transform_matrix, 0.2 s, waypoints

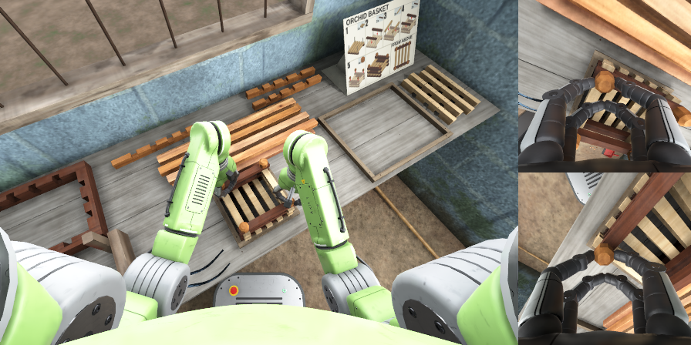R 384 -100 911, 0 0 -100, 34 94 0, 23, tips 19 -20 146, 18 19 146, -18 5 141, -18 -5 141. L 416 109 911, 0 0 -100, 81 -58 0, 23, tips 19 19 146, 18 -20 146, -18 -5 142, -18 5 142. Base. Head 0 62. Camera 95 0 1606, 47 0 -88, 0 -100 0
right matrix: -0.942 0.336 -0.001 0.384 0.336 0.942 0.000 -0.100 0.001 -0.001 -1.000 0.911; gripper: 0.023; thumb: 0.019 -0.020 0.146; index: 0.018 0.019 0.146; middle: -0.018 0.005 0.141; ring: -0.018 -0.005 0.141
left matrix: 0.582 0.813 0.002 0.416 0.813 -0.582 0.001 0.109 0.002 0.001 -1.000 0.911; gripper: 0.023; thumb: 0.019 0.019 0.146; index: 0.018 -0.020 0.146; middle: -0.018 -0.005 0.142; ring: -0.018 0.005 0.142
base: 0.000 0.000 0.000
head: -0.001 1.081

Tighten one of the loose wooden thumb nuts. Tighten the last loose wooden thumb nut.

right matrix: -0.763 0.646 -0.001 0.382 0.646 0.763 0.000 -0.106 0.001 0.000 -1.000 0.909; gripper: 0.008; thumb: 0.019 0.007 0.134; index: 0.018 -0.019 0.126; middle: -0.018 -0.015 0.129; ring: -0.018 0.015 0.129
left matrix: 0.831 0.557 0.002 0.410 0.557 -0.831 0.000 0.113 0.002 0.001 -1.000 0.909; gripper: 0.008; thumb: 0.018 -0.007 0.134; index: 0.018 0.015 0.128; middle: -0.018 0.015 0.130; ring: -0.018 -0.015 0.130
head: -0.001 1.080
